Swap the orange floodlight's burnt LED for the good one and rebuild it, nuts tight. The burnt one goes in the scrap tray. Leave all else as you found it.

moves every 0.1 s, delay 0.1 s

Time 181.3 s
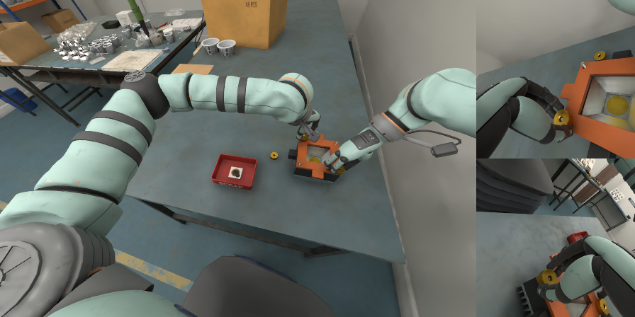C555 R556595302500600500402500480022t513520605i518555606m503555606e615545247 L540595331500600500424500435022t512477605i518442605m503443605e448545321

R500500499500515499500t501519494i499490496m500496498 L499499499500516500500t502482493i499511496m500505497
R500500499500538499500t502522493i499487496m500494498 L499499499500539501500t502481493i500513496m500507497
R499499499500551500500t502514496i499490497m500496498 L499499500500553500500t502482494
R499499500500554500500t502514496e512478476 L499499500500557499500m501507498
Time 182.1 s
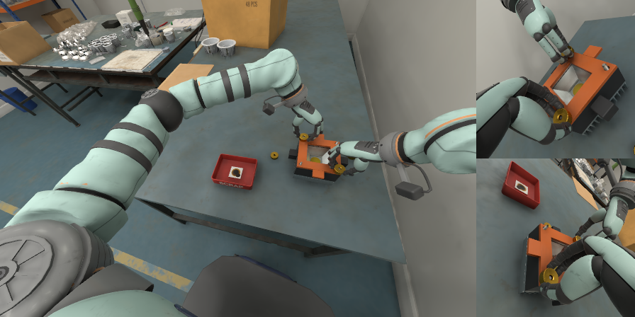C556 R557595301501600499444501583019t512524604i518555605m504556605e622534234 L540595331499600500414499551019t514475604i519443605m503444605e451554320

R500498500501543500500t502511497i499491498m500496499 L499498498500546499500t500489497i499508498m500504499
R500498500502523500500t500502500i500499500m501499500 L500498498501524500500t500498500i500501500m500501500
R499498499501499500500t500499500i500501500m501501500 L499497498501497501500t500501500i500499500m500499500
R499496498499472499500t500499500i500502500m500502500 L499495498501470501500t500501500i500498500m500498500
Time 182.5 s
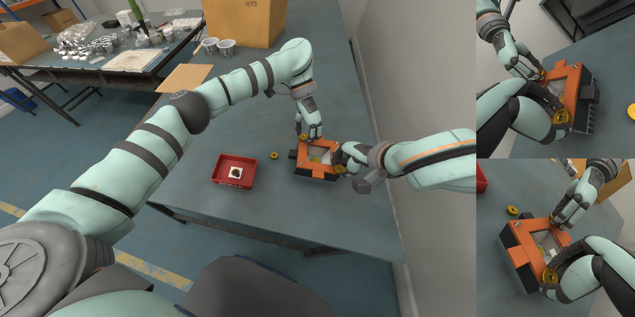C556 R556595302500600500486500599022t512522604i518556606m504556605e620533237 L540595331500600500446500584022t514477604i519443605m503443605e466554317

R499495498499455499500t500498500i500502500m500502500 L499495498501453500500t500501500i500497500m500497500
R499495499500450500500t500497500i500502500m500502500 L499496499500448500500t501501499i500497500m500497500
R500497500500450501500t500493500i500507500m500507500e502519502 L499497499500447499500t500506500i500495500m500495500
R500498500501449501500 L499498499500445499500m500495500
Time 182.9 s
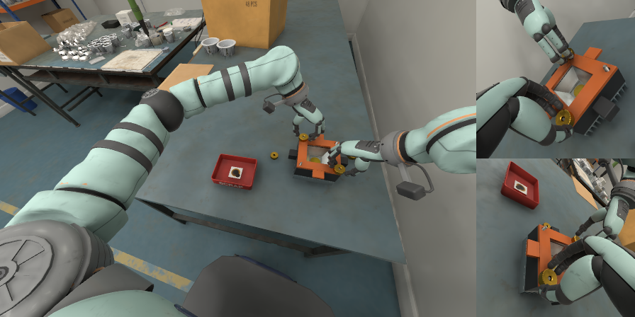C556 R557594301501600499424502565029t512519604i518560606m504560605e622535234 L540594331499600501403499524028t514479604i519439605m503440605e448552320

R500498499501448501500i500504499m500504500 L500498499500446499500t499506500i499497500
R499498499500453501500 L500498498500452499500
R498499499500461501500t501504500i500495500m500497500 L500499499500460499500t499496500i499502500m500503500
R498501499500471500500t501510500i500490500m500491500 L500500500500470499500t500490500i500508500m500509500
